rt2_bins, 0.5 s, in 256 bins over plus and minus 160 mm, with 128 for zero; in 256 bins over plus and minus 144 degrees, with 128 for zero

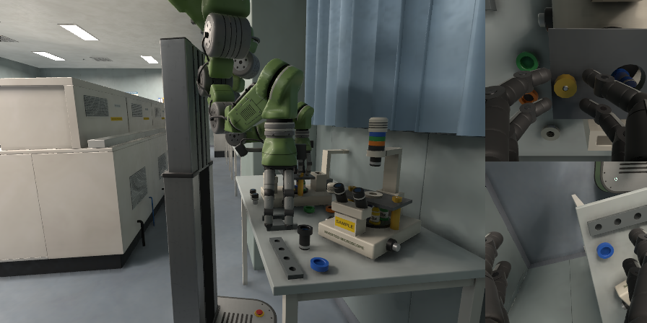R 232 -446 1006, 0 0 -100, 0 100 0, 126, tips 18 -74 147, 18 74 147, -18 74 147, -18 -74 147. L 329 148 958, 0 0 -100, -21 98 0, 31, tips 19 24 147, 18 -24 147, -18 -24 147, -18 24 147. Base. Camera 231 -964 1195, -14 98 -17, 99 14 -2

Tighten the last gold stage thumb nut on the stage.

0 128 128 128 128 128 128 0 128 128 128 128 128 128 128 128 128 128 128 128 135 135 125 128 128 151 191 128 128 128 128 128 128 128 128 128 128 128 128 128 128 128
